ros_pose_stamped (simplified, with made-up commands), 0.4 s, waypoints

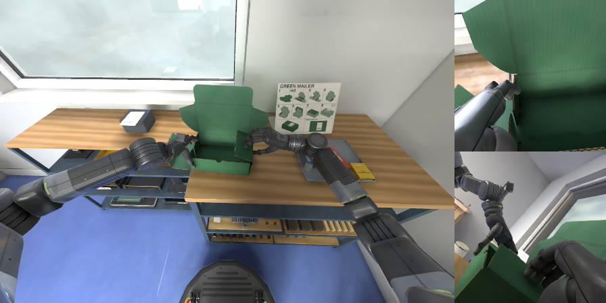R 539 -95 88, 18 75 -64, 7 64 77, 37, tips 15 20 124, 21 73 125, 4 72 125, -12 73 122, -27 75 109. L 523 120 55, 9 -52 -85, -99 -13 -3, 96, tips -6 -13 123, 22 -130 106, 4 -131 107, -13 -131 104, -31 -125 84. Base. Head 0 42. Camera 124 0 519, 68 0 -74, 0 -100 0
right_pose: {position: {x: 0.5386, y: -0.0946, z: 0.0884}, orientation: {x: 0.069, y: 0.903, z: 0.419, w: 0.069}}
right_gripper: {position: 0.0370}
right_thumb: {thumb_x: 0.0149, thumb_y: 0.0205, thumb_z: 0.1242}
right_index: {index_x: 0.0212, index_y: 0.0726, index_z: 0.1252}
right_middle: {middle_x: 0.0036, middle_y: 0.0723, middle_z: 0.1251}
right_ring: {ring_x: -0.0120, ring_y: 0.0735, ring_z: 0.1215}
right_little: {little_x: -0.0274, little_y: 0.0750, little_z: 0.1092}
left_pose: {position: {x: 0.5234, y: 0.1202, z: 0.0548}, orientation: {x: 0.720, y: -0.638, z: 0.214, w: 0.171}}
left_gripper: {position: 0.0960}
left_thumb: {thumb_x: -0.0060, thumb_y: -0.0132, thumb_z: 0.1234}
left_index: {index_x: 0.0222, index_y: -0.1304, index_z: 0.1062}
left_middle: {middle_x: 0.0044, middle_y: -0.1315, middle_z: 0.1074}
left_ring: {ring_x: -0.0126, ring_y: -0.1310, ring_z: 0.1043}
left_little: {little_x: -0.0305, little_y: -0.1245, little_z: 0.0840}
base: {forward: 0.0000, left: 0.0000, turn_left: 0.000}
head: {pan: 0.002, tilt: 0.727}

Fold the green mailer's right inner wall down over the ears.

right_pose: {position: {x: 0.5405, y: -0.0863, z: 0.0817}, orientation: {x: 0.066, y: 0.952, z: 0.292, w: 0.066}}
right_gripper: {position: 0.0349}
right_thumb: {thumb_x: 0.0148, thumb_y: 0.0220, thumb_z: 0.1246}
right_index: {index_x: 0.0212, index_y: 0.0721, index_z: 0.1251}
right_ring: {ring_x: -0.0121, ring_y: 0.0734, ring_z: 0.1215}
right_little: {little_x: -0.0273, little_y: 0.0747, little_z: 0.1093}
left_pose: {position: {x: 0.5234, y: 0.1200, z: 0.0526}, orientation: {x: 0.721, y: -0.636, z: 0.213, w: 0.176}}
left_gripper: {position: 0.0877}
left_thumb: {thumb_x: -0.0051, thumb_y: -0.0170, thumb_z: 0.1238}
left_index: {index_x: 0.0166, index_y: -0.1304, index_z: 0.1056}
left_middle: {middle_x: 0.0078, middle_y: -0.1261, middle_z: 0.1106}
left_ring: {ring_x: -0.0124, ring_y: -0.1306, ring_z: 0.1048}
left_little: {little_x: -0.0304, little_y: -0.1248, little_z: 0.0840}
